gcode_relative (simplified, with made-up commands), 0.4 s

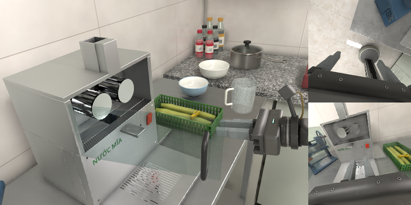R 404 -283 206, 98 -7 -20, -7 -100 0, 23. L 453 358 432, 0 0 -100, 0 -100 0, 110. Camera 333 199 548, 40 -78 -49, -90 -42 -7

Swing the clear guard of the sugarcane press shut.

T1 G91 G1 X-39.7 Y82.5 Z28.6 A-0.4 B-6.3 C0.8 S22.7
